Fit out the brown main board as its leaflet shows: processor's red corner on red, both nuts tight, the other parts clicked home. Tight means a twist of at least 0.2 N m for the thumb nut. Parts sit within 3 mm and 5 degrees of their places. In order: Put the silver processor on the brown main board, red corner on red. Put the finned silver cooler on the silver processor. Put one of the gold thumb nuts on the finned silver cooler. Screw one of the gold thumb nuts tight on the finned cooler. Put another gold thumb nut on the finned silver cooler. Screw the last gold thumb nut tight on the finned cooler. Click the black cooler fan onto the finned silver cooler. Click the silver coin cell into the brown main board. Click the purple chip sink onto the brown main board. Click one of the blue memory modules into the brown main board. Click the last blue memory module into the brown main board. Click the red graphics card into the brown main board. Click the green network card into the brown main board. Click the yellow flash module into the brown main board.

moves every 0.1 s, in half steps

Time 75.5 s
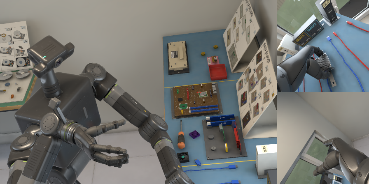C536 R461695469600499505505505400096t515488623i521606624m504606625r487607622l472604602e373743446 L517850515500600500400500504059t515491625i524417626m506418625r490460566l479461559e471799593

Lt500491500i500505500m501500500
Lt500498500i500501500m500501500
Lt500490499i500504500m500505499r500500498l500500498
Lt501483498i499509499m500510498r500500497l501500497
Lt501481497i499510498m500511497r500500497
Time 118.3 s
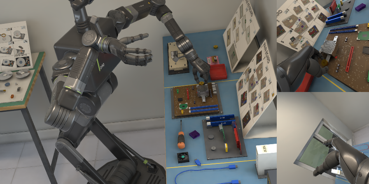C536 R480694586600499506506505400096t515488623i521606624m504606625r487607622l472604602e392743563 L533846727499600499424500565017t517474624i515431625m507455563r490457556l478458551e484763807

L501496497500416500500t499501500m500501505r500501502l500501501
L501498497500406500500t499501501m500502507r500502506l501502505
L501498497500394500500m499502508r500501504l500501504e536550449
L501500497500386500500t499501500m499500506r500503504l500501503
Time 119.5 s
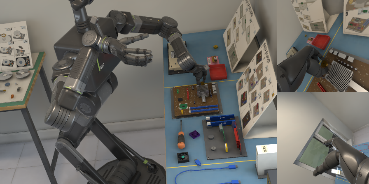C536 R480695586600499506506505400096t515488623i521606624m504606625r487607622l472604602e392743562 L533845726500600499442499418016t515476624i515435625m506457574r490460566l479461560e497786781

L498500501500562500500t500494499i500504499m500500499r500500499l500499499
L498500501500588500500t501489498i502509497m500500497r500500497l500500498
L498498501499604498500t501486497i502513496l501500497e472442579
L499498503499614498500m500500497r500500497l501500497
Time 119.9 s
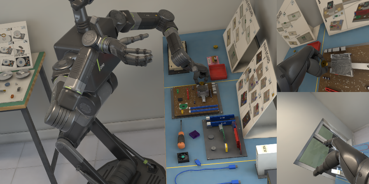C536 R480695586600499506506505400096t515488623i521606624m504606625r487607622l472604602e392743563 L533846726500600499407500462011t516473624i516437625m506456572r490460564l479461558e493778792

L498496501499614498500t500487497m500500497r500500497
L498496501499610498500t499487497m500500497r500500497l500500498
L499498503498602501500m500500497r500500497l500500498
L499498503498594501500i502513496m500500497r500500497l500499498e482450530
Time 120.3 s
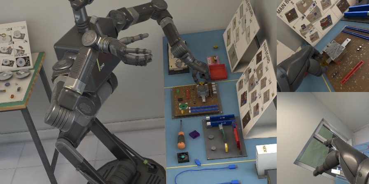C536 R480694586600499506506505400096t515488623i521606624m504606625r487607622l472604602e392743562 L533846726499600500408499539010t517471624i515436625m507456568r491460560l479461555e486767805

L499498503497576499500
L501498502497562499500t498490497m500500497r500499498l500499498
L501498502498556501500i502513496
L502496504497546499500t499495499i501506499m500500499
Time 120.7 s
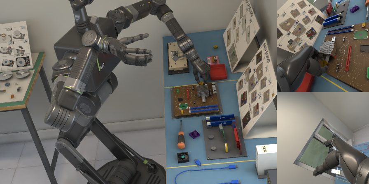C536 R480695586600499506506505400096t515488623i521606624m504606625r487607622l472604602e392743562 L533846726499600499437500577010t516471624i515436625m507456564r491459558l479460552e485761807

L504496503499534498500t501500500i500499500m500500502r500501501l500500501
Lt500501500
L501498502500498500500t500502500i500499500
L498500501499476503500t499502500i500499500
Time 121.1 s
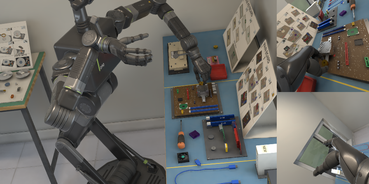C536 R480695586600499506506505400096t515488623i521606624m504606625r487607622l472604602e392743562 L533846727500600499448501585013t517473624i515434625m507456566r491460559l478460553e486760806

L497500499499458503500t500502500i500499500
L499500498500448500500
L500498500502440499500i500499499
L500498500500426500500
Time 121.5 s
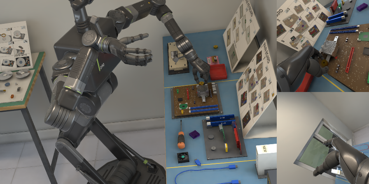C536 R480694586600499506506505400096t515488623i521606624m504606625r487607622l472604602e392743563 L533846727499600499422500563016t517474624i515432625m507456566r491460559l478460553e485763807

L502498499500414500500i500500499
L501498497500402500500t499501500i500500501m500500503r500500502l501501502
L501498497500392500500i500499501m500500505l501502503
L501498497500386500500m500500506r499499504e543558429
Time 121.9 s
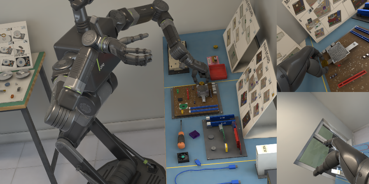C536 R480694586600499506506505400096t515488623i521606624m504606625r487607622l472604602e392743563 L533846727500600498400500500017t516475624i515431625m507457569r491460560l479461555e489772800

L501498497503386501500t499501500
L499498498504390503500r500499503l500500502
L497500499502400504500t499499500i500502500m499500502r500500504l500499503
L497500499501424502500t500496500i500505500e521534441
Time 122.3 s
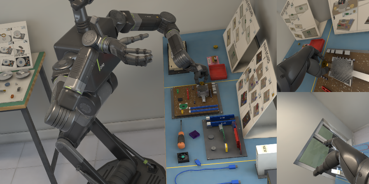C536 R480695586600499506506505400096t515488623i521606624m504606625r487607622l472604602e392743563 L533845727501600499423500436018t516476624i515431625m507457573r490459564l479462557e496783785

L497500499503454501500t500496500
L498500501503478501500t500496500i500505500l500500501
Li500503499r500500499
Lt501492498i501508497m500500497r500500497l500500498
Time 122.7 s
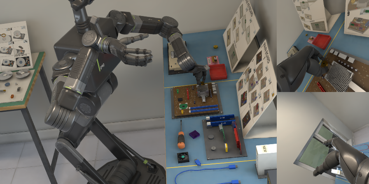C536 R480695586600499506506505400096t515488623i521606624m504606625r487607622l472604602e392743563 L533846727501600500446500416013t515473624i515436626m506457574r490460566l479461560e498786780

Lt501487496i502512496
Lm500500497r500500497l501500497
L500498500498506501500t501486497i502512497m500500497r500500497l501499497
L500498500500516500500m500500497r500500497
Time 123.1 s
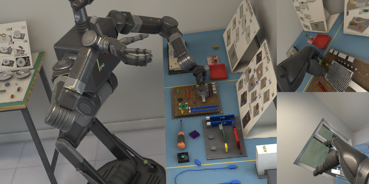C536 R480695586600499506506505400096t515488623i521606624m504606625r487607622l472604602e392743563 L533846726500600499443499418011t515472624i516437625m506456570r490460562l479460556e498785780

L500498500500542500500t501487497m500500497r500500497l500499498
L500498500500568500500i501512496m500500497r500500497l500500498
L501498502500592500500
L501500502499606498500m500500497r500499498l500499498e469442578
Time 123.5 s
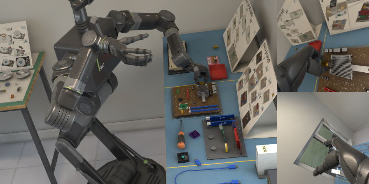C536 R480695586600499506506505400096t515488623i521606624m504606625r487607622l472604602e392743563 L533846726500600500410500457011t516472624i516437625m506456566r490460559l479460553e495780789

L499498503497614499500
L498498501497614499500m500500497r500499498l500499498
L498498501497608499500
L498500501500602500500m500499499r500499499
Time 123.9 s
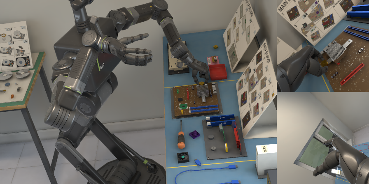C536 R480694586600499506506505400096t515488623i521606624m504606625r487607622l472604602e392743562 L533846726500600499403500525011t516472624i515437625m506456563r490459557l478458551e487768803

L499500503500590500500e487456523
L499498503497572499500
L499498503497558499500t499488496i502513496r499499499
L501500502498552501500t499489497i502512497
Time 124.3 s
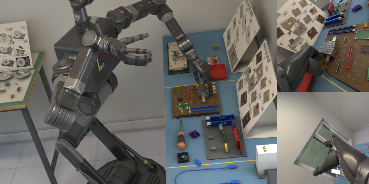C536 R480695586600499506506505400096t515488623i521606624m504606625r487607622l472604602e392743562 L533846726500600499434500575011t516471624i515436625m506455563r490458556l478458551e485761807

L501498502498544501500t500495499i501506499
L503496501498532501500t500501500i500501500r501501501
L501498502500514500500t500501500i500499500
L501500502500494500500t500502500i500499499
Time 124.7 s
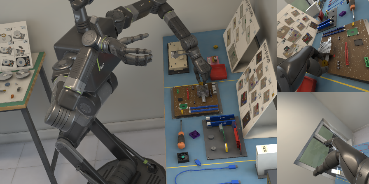C536 R480694586600499506506505400096t515488623i521606624m504606625r487607622l472604602e392743562 L533846726500600499449501586013t517473624i515434626m506455563r491459557l478458551e486760806

L498500501501474502500t499502500i500498500
L497500499501458502500i500498500
L499498498500448500500t500502500
L500498500500438500500t500501500m500501502r500500502l500501501
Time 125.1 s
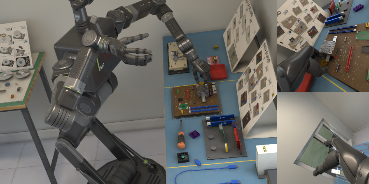C536 R480694586600499506506505400096t515488623i521606624m504606625r487607622l472604602e392743563 L533846727499600499425500566017t517475624i515432625m506455563r491459557l478458551e485761807

L500498500500424500500t499501500m500501505l500501504
L502498499500414500500i500499500m500501507r499501505l500501503
L503498496500402500500m500500503l501501505
L501498497500390500500m500500502
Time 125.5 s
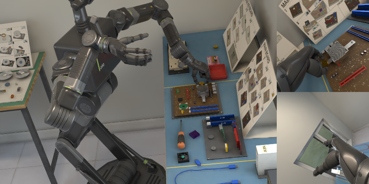C536 R480694586600499506506505400096t515488623i521606624m504606625r487607622l472604602e392743563 L533846727500600498400500508017t516475624i515431625m506457569r490460562l479460556e488768803

L499498498502386499500m500500502r500500502l501501504e543560429
L499500498503386501500r500500502l500500502
L499500498502390504500m500500502r500500502l500500502
L497500499502400504500i500502500m500499504r500500503e531546422
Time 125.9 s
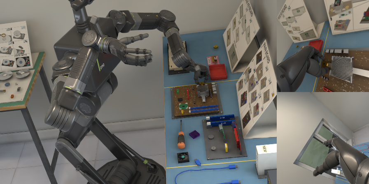C536 R480695586600499506506505400096t515488623i521606624m504606625r487607622l472604602e392743563 L533846727500600498424499435017t515476624i515431625m506457571r490460564l479461559e495780788

L497500499504426503500i500505500
L499498498503458501500
L497498499501488502500i500505500
L498500501501510502500t500496500i500503499
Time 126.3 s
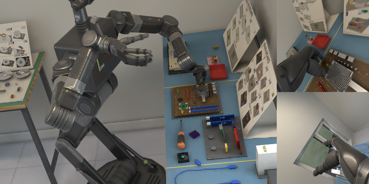C536 R480695586600499506506505400096t515488623i521606624m504606625r487607622l472604602e392743563 L533846726500600499443500418015t515476624i515435626m506456574r490460566l479461560e498784780

L498500501500542500500t500491499i501507498m500500498r500500498l500500498
L500500500500572500500t501487497i502512496m500500497r500500497
L498498501499594498500t500489497i501511497m500500497r500500497l501500497
L498498501499608498500t500489497m500500497r500500497e468442579
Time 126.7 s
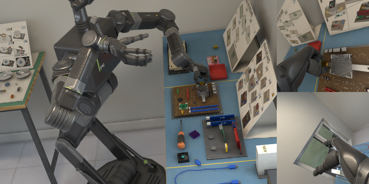C536 R480695586600499506506505400096t515488623i521606624m504606625r487607622l472604602e392743563 L533846726500600499409500458011t516472624i515437625m506456571r490460563l479461557e495779789

L499498503497614499500t500488497i502512497m500500497r500500497l501499498
L499498503498614501500i502512496m500500497r500500497l500500498
L499498503500608500500m500500497r500500497l500500498
L499498503499602498500t499488497m500500497l500500498e473448539
